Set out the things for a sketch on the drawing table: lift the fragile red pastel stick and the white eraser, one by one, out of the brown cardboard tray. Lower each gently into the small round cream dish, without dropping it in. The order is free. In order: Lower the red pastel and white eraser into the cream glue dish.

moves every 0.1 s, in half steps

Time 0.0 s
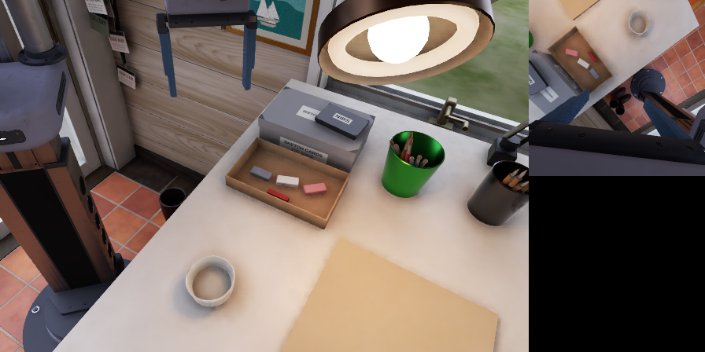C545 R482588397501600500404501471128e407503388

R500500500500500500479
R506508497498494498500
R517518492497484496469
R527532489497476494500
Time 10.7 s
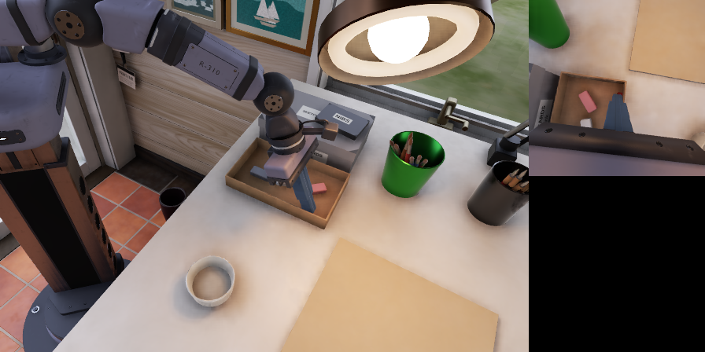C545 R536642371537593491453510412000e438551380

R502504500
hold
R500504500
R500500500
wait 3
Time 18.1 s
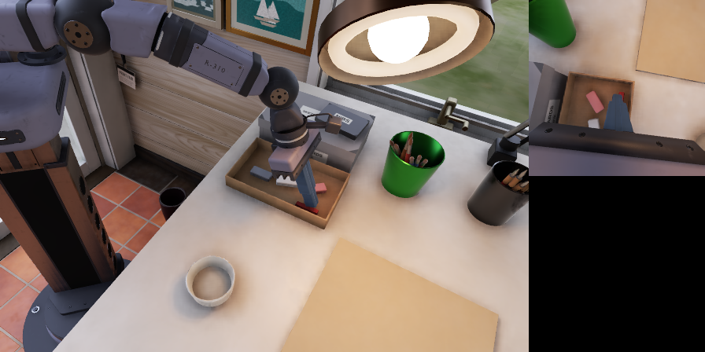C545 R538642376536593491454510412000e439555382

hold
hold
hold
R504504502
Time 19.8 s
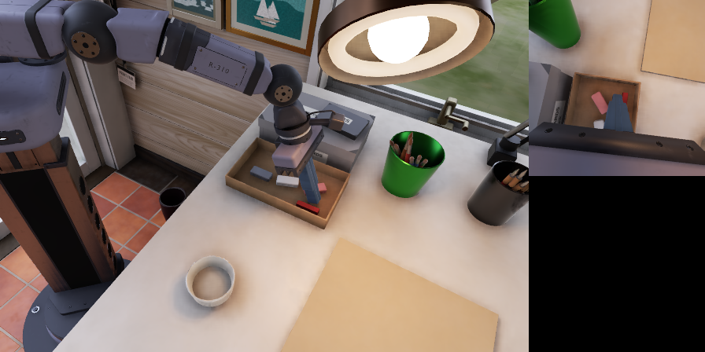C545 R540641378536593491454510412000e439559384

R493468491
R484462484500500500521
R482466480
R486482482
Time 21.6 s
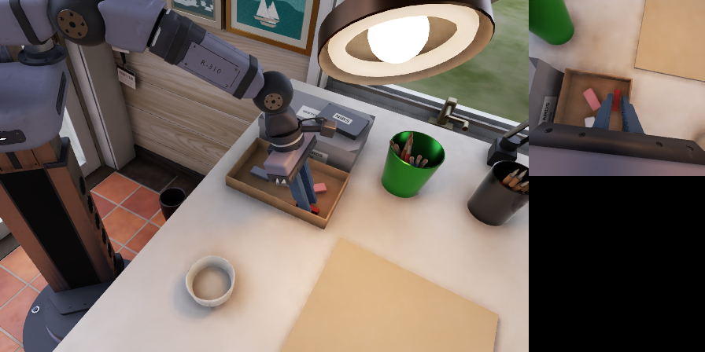C545 R536644375537593492455510411021e438551382

R500512502
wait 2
R500500500
hold
R500500500500500500497
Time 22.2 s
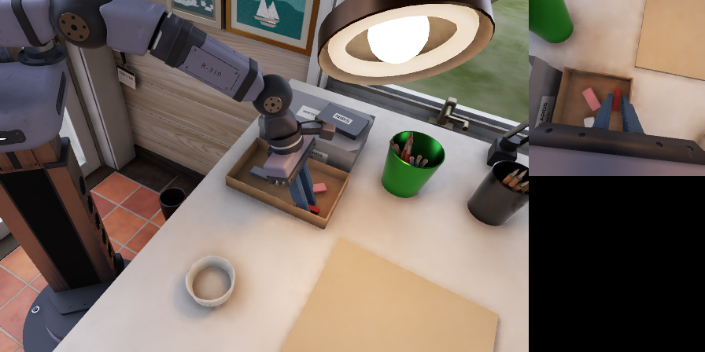C545 R536645375537593492455510411021e439552382

R500500500500500500496
hold
R500500500500502500497
hold
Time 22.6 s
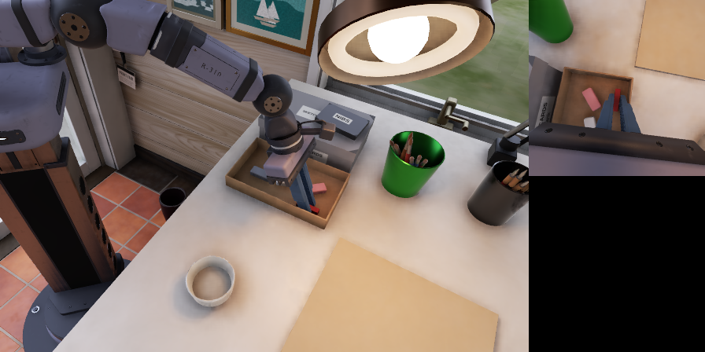C545 R536645375537592492454510412014e439552382

R500500500500500500497
hold
hold
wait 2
R500484500
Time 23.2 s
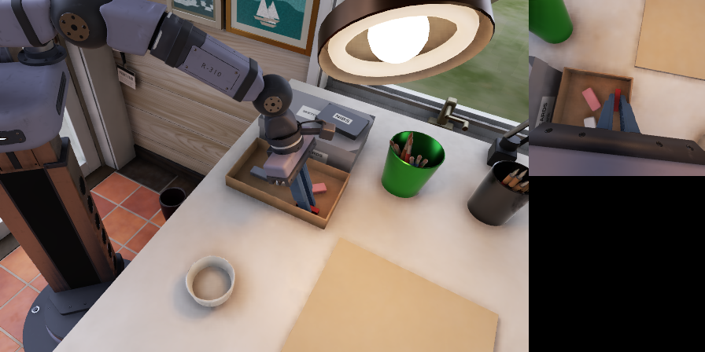C545 R536645375537592492454510412013e439552382

R498466498
R497446496
R491436489
R477434473500498500500
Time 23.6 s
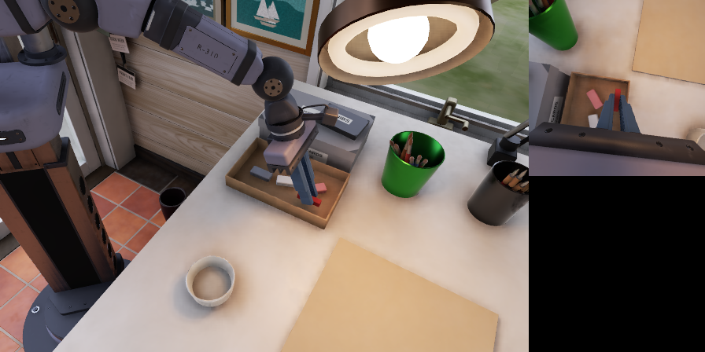C545 R535635374537592492454510412013e437544381

R455444454500494500500
R437470438500492500500
R428496431500492500500
R426512429500492500500
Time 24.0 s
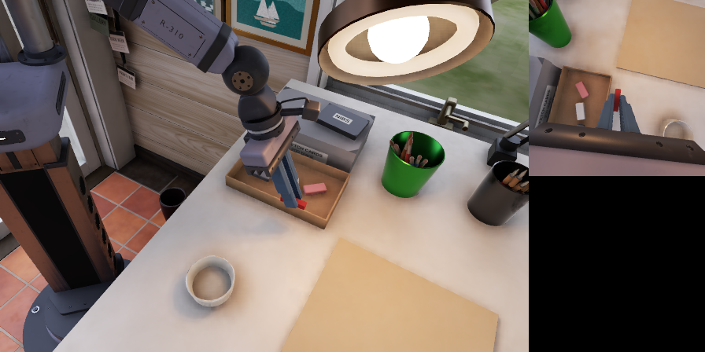C545 R523628362538592493459511410013e429527375

R426512427500492500500
R426512429500492502500
R424512428500490502500
R426512429500490500500
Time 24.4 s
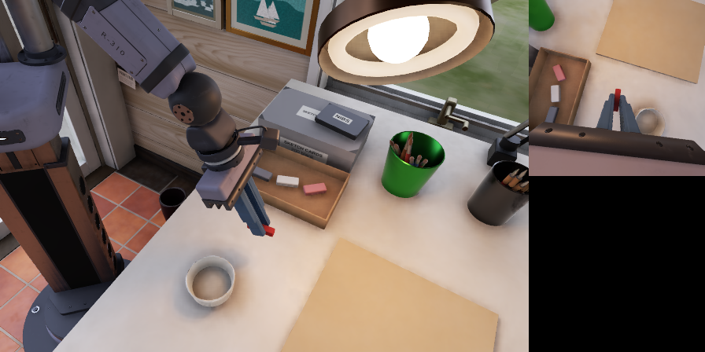C545 R508630346539592496465510407013e422519366

R428510429500492500500
R430512431498492500500
R433518438498490500500
R445528451500492500500
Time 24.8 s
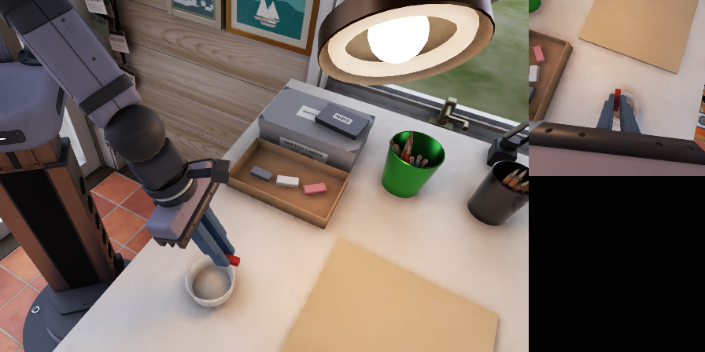C545 R493633331540592498471510405013e415515357

R462536465500494500500
R478536481
R491528491498498502500
R496516498
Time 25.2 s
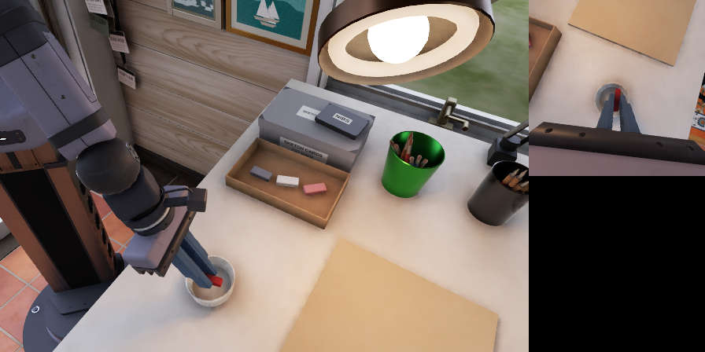C545 R487640326539592499473510404013e415518353

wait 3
R500500500
hold
hold
R502506500500500498500
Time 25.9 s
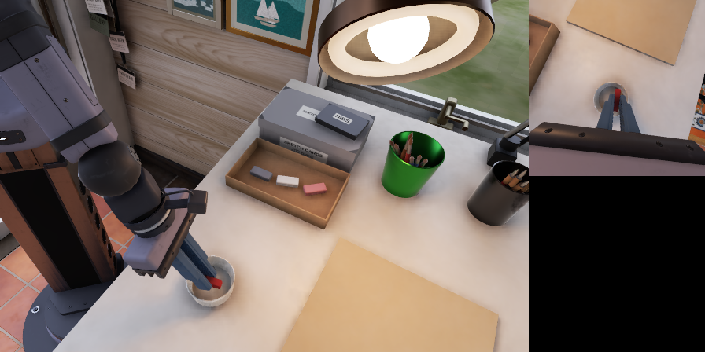C545 R487641326539592498473509404013e416519353

R502512500
R502516500
R504516498
R504520500
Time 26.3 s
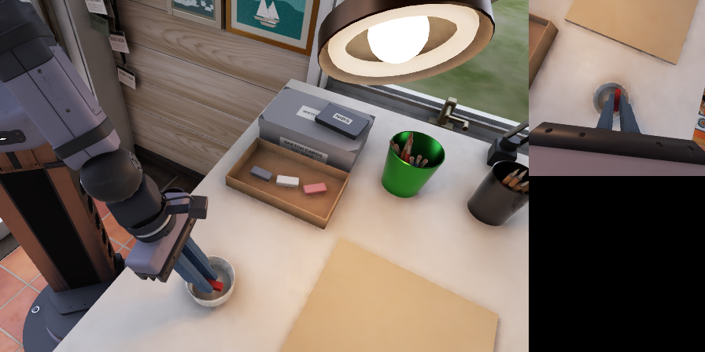C545 R487644326540592498474510404013e417521352

R502526502502500498500
R500526502
R500520500500500500500
R500514502
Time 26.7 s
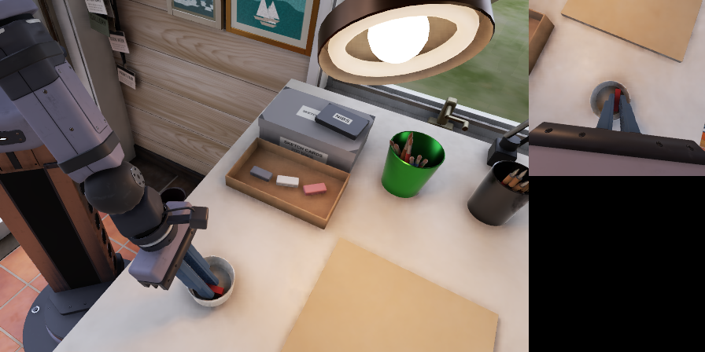C545 R488649326540592499474511404013e419524351

R502510502
R502508500
R500506500
hold
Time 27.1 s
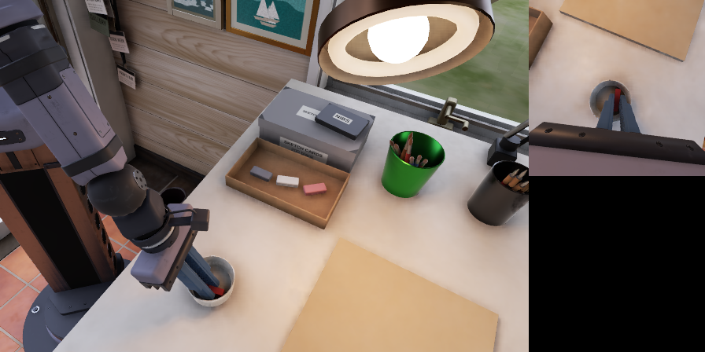C545 R488650326540591499474510404013e419525350

hold
R500500500
hold
hold
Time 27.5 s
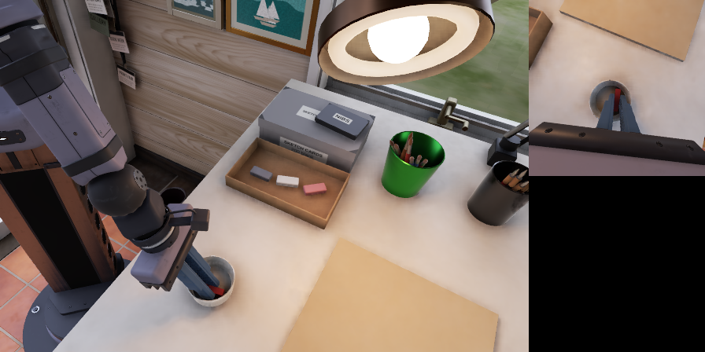C545 R488650326540592499474510404013e419525351

hold
R500500500500500500504
hold
hold
hold
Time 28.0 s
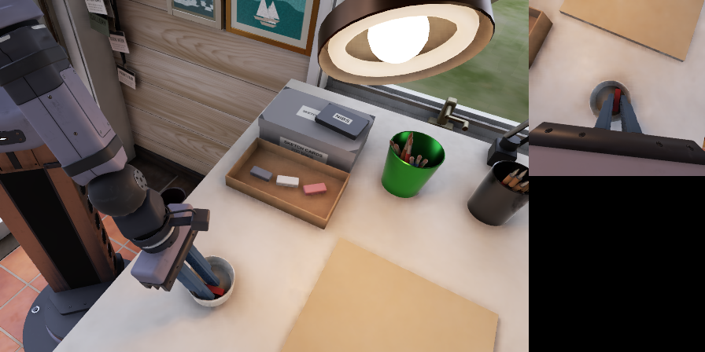C545 R488650326540592499474510404017e419525351

R498484498
R498466498
R498444498
R502432504
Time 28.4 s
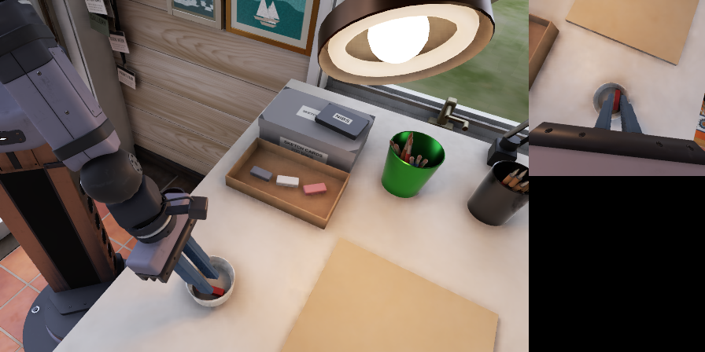C545 R488642326540591499474510404017e417520352

R519434530500498502500
R535450563502496504511
R549470582502494504500
R554484591500494504516
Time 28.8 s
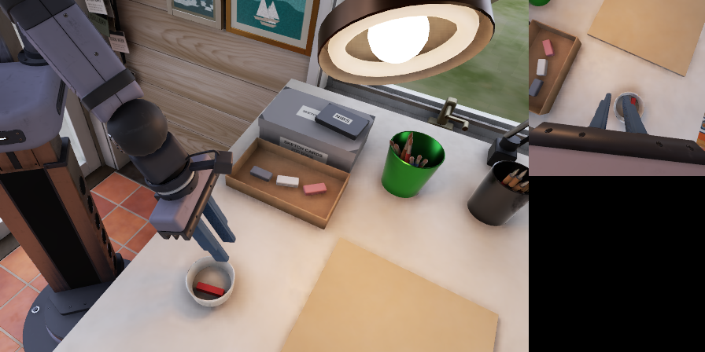C545 R495632340538592500477510403037e416515360

R555492593500494504500
R553494593502496504500
R553494593502496504500
R555492593502494504500
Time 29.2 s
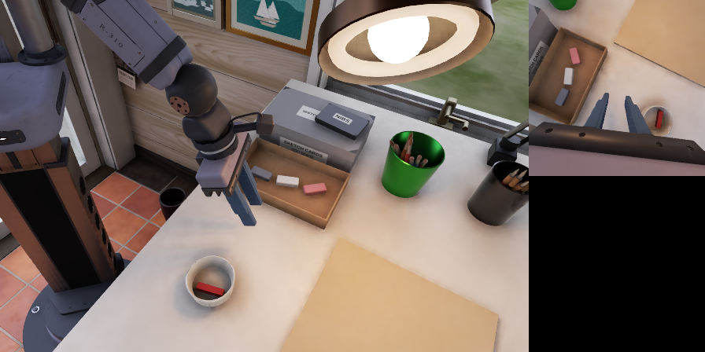C545 R507630360535594502480509402038e422518370

R553492593502494504500
R553492593502494502500
R553492593502494502500
R552496589502494504500
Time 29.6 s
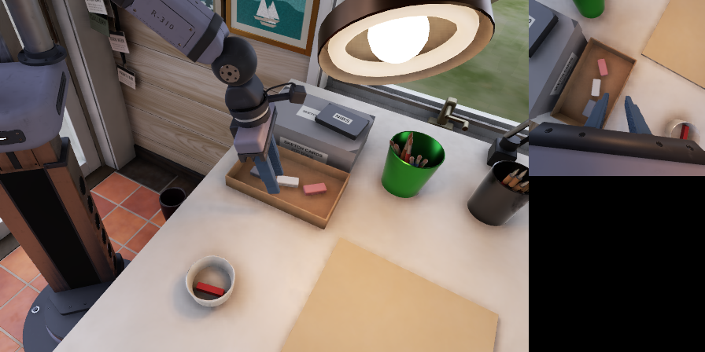C545 R518629380532595504484509402038e428524379

R545506576500494504500
R535518561500496502500
R525524541502498500500
R517524526
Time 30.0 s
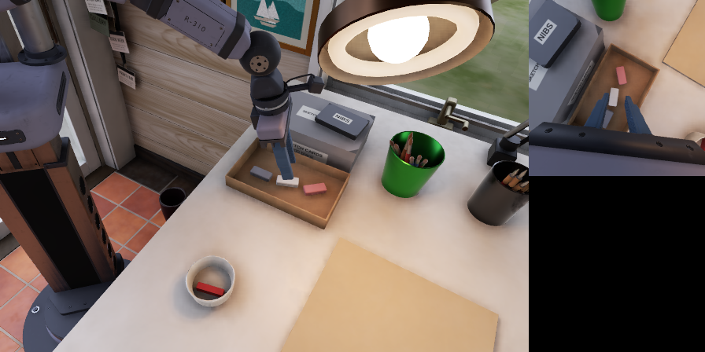C545 R525633392530595505486509401038e433534385

R507514513
R502504504
hold
hold
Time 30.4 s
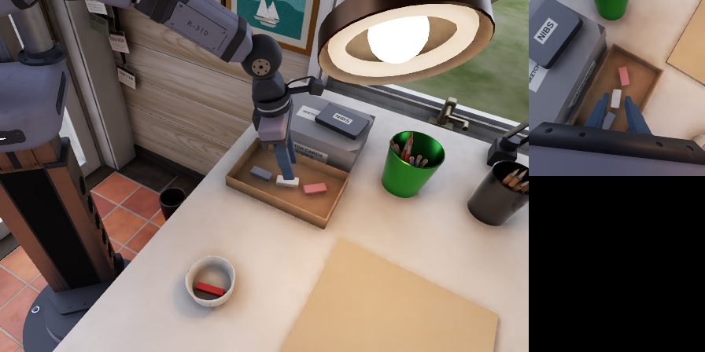C545 R526634393530595505486510401038e434536386

hold
R502510500
R504520502
R504528502
R502532504
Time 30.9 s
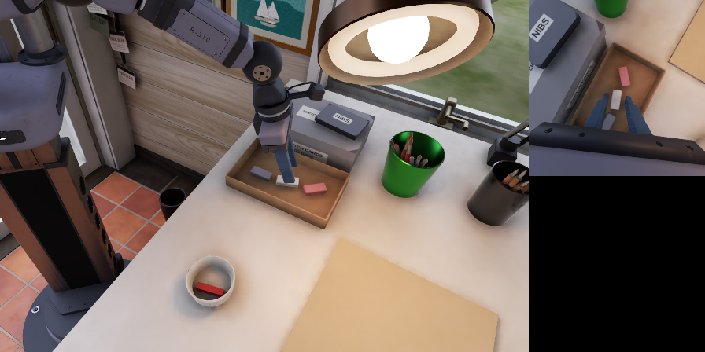C545 R526637393530595505486510401038e435539386

R502528502
R502524502
R502516500
R500510502
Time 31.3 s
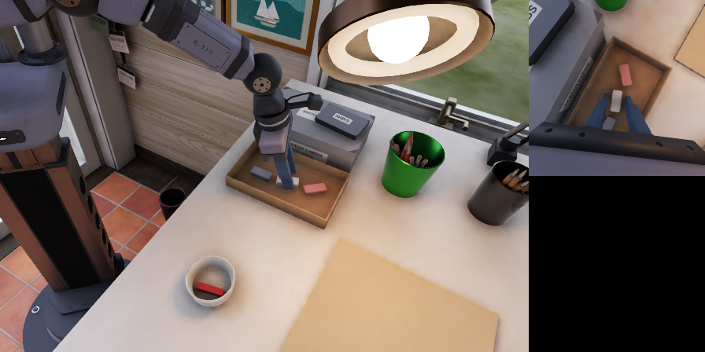C545 R526642393530595505486510401038e436542386

R500504500
hold
hold
hold
R500500500500500500481
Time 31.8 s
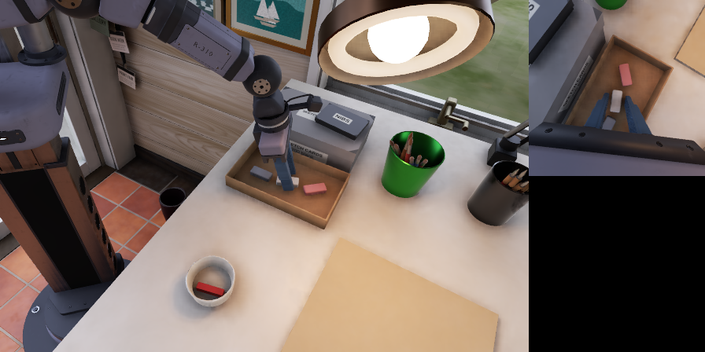C545 R526643393530595505486510401038e436543386

hold
hold
R500500500500500500493
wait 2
R498484500
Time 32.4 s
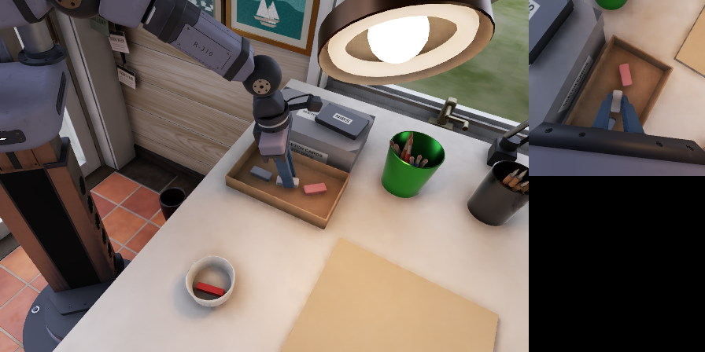C545 R526643393530595505486510401022e436543386

R498466498
R497446494
R491436487
R478438465498502502500
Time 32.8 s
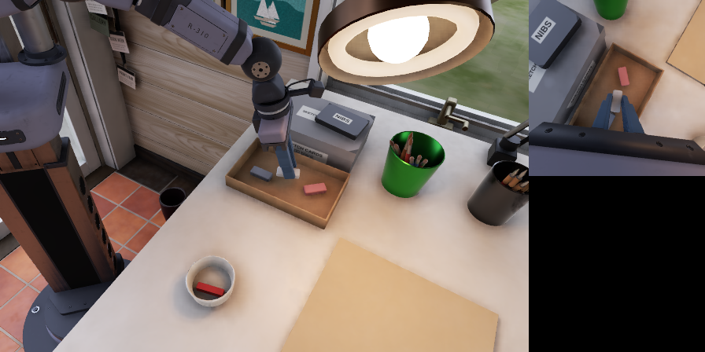C545 R526633392531595505486510401022e434535385

R463452439496504503500
R451478420495504505500
R446500411493504505500
R444510409493506505500
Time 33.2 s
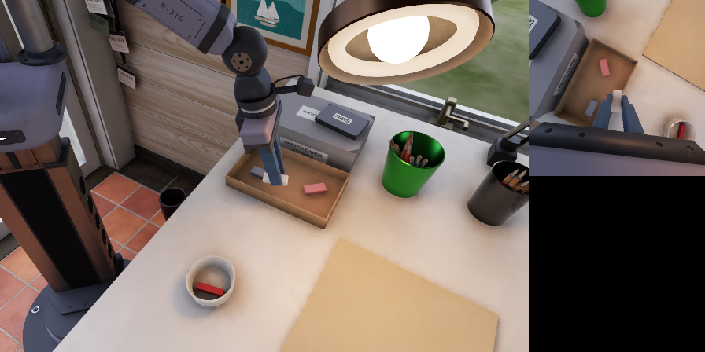C545 R516627376528596501483506402022e428525379

R442508409493506505500
R442508409493506505500
R444510409493506505500
R444510411493506507500
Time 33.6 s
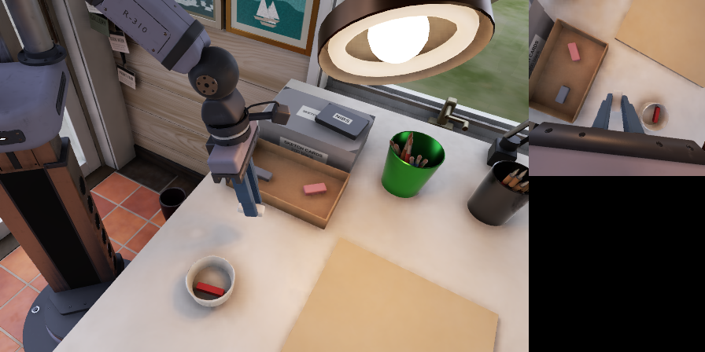C545 R504629357525597495479501402022e423519372

R444508409493506507500
R446510413493506505500
R449516417493504505500
R459526437493504505500
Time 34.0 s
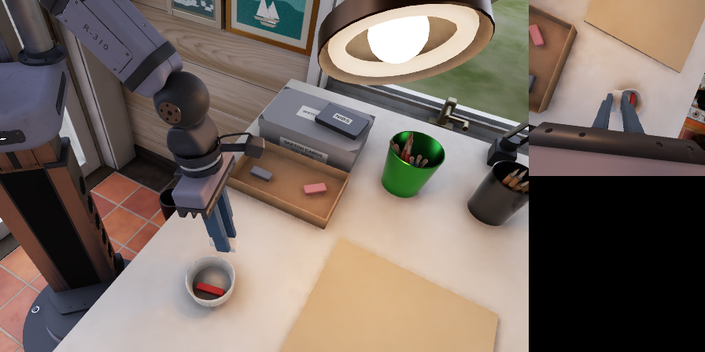C545 R493631338521597490475496403022e420517364

R469536454494504503500
R485534474
R493528489
R498516498
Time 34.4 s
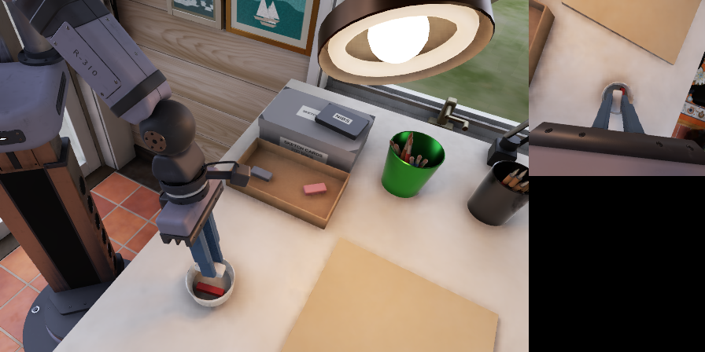C545 R489638331519597487474493404022e421520361

hold
R500500500
hold
hold
R500508502500498502500
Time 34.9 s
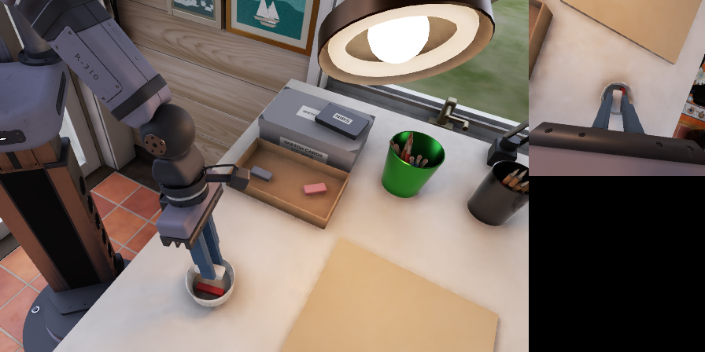C545 R488639331519597487474492404022e421520361

R500516504500496502500
R502524504
R502526502
R502524502
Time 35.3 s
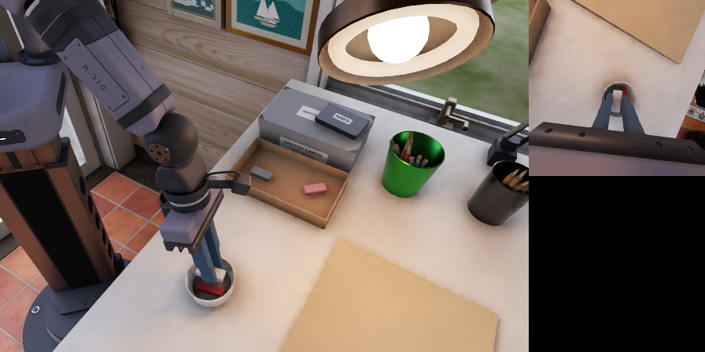C545 R489644332519597487475492403022e423523361

R500520502
R502516502
R502512500
R500508500
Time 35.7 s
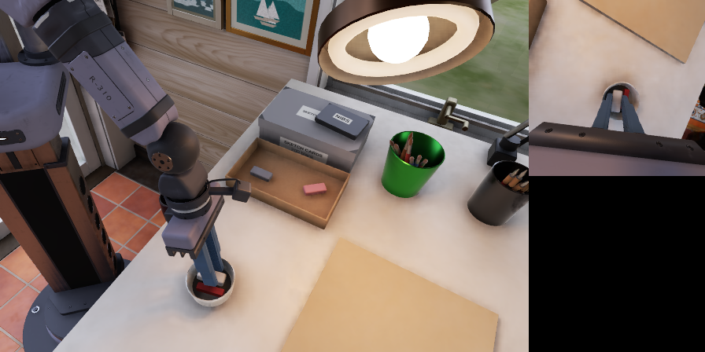C545 R489647332519597487475492403022e424525360

R500506500
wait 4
R500502500500500500510
R500502500500500500505
hold
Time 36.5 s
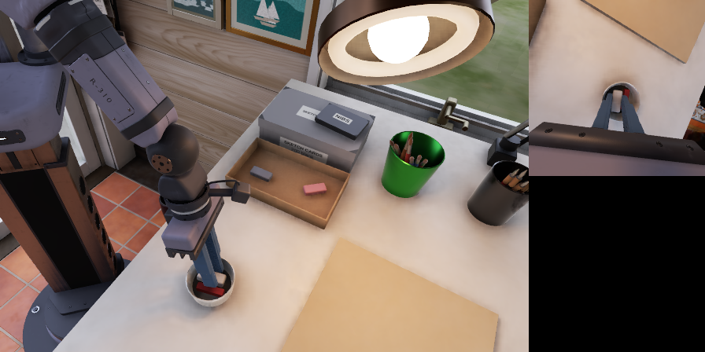C545 R489648332519597487475492403022e425526360

hold
hold
hold
hold
hold
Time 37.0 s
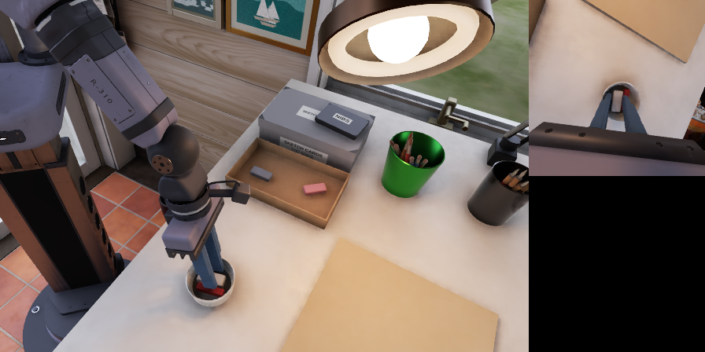C545 R489648332519597487475492403027e425526360

R500492500
R500480498
R498464498
R497450496
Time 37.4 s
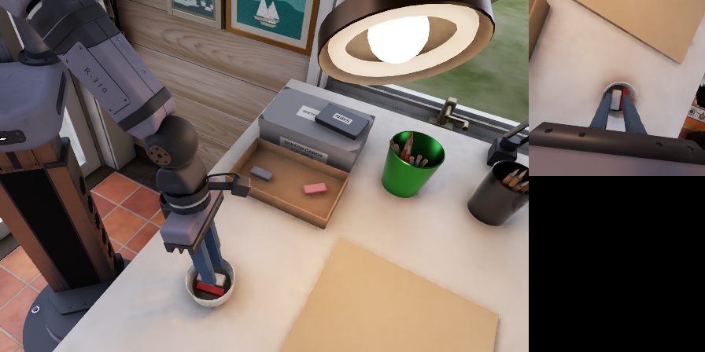C545 R489643332519597487475492403027e423523361

R493434495
R484422498
R471420503502500500540
R457426509502500500540
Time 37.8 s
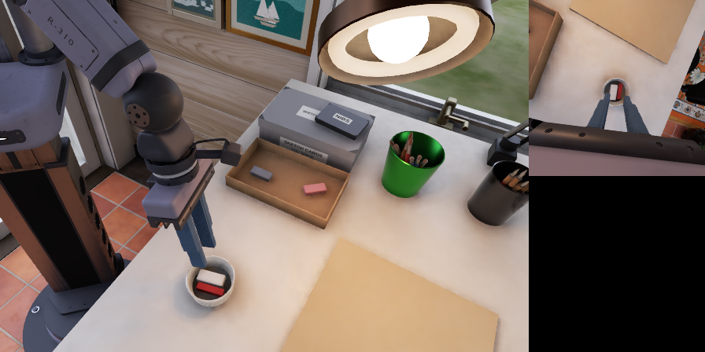C545 R484627332519597488475493403048e415513363

R452440512500500500540
R454454515500500502540
R460466513500500502540
R471476509500500502528
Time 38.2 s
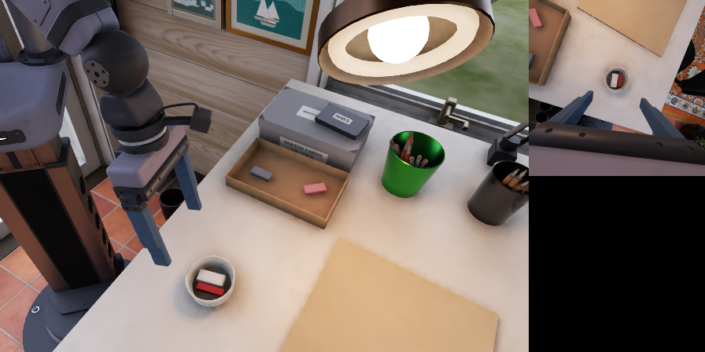C545 R475617334519597487475492403125e405504366

R483486504
R494494501
hold
R500500500
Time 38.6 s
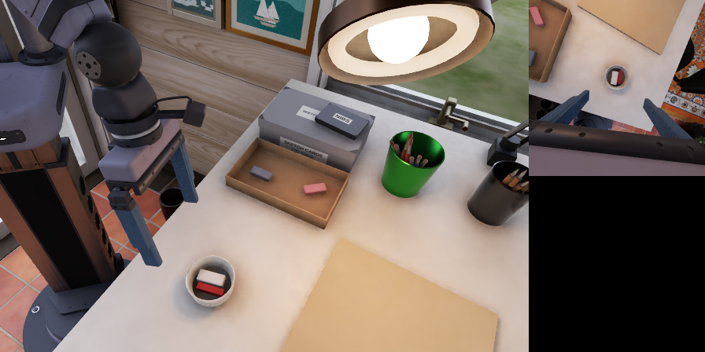C545 R473616335519597487475492403128e403502367

hold
hold
hold
hold
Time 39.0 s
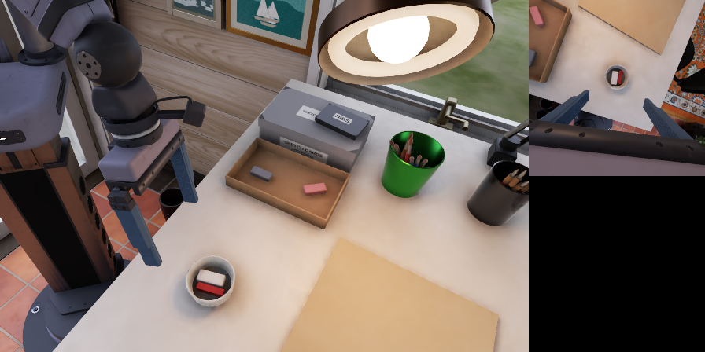C545 R473616335519597487475492403128e403502367

hold
hold
hold
hold
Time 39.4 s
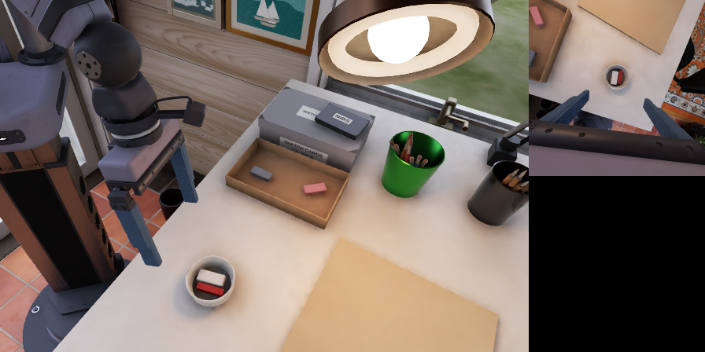C545 R473616335519597487475492403128e403502367

done
